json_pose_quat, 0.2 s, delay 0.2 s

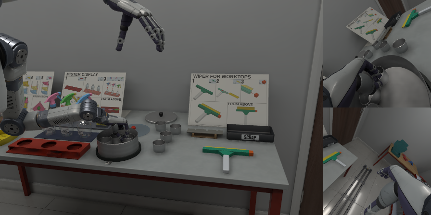R 582 113 508, 0 0 -100, 100 0 0, 96, tips 15 -12 123, 21 106 124, 4 106 125, -13 107 122, -28 104 102. L 373 470 51, 14 15 -98, -65 -73 -21, 4, tips 14 -37 124, 23 -56 126, 7 -55 126, -10 -43 56, -22 -41 51. Base. Camera 788 -594 583, -20 92 -33, 98 20 -4
{"right": {"position": [0.582, 0.113, 0.508], "rotation": [0.000, 0.707, 0.707, 0.000], "gripper": 0.096, "thumb": [0.015, -0.012, 0.123], "index": [0.021, 0.106, 0.124], "middle": [0.004, 0.106, 0.125], "ring": [-0.013, 0.107, 0.122], "little": [-0.028, 0.104, 0.102]}, "left": {"position": [0.373, 0.470, 0.051], "rotation": [0.098, -0.928, 0.356, -0.037], "gripper": 0.004, "thumb": [0.014, -0.037, 0.124], "index": [0.023, -0.056, 0.126], "middle": [0.007, -0.055, 0.126], "ring": [-0.010, -0.043, 0.056], "little": [-0.022, -0.041, 0.051]}, "base": [0.000, 0.000, 0.000]}

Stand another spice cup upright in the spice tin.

{"left": {"position": [0.395, 0.468, 0.098], "rotation": [0.097, -0.916, 0.387, -0.041], "gripper": 0.026, "thumb": [0.014, -0.026, 0.124], "index": [0.023, -0.067, 0.126], "middle": [0.007, -0.067, 0.126], "ring": [-0.010, -0.041, 0.061], "little": [-0.021, -0.040, 0.056]}}
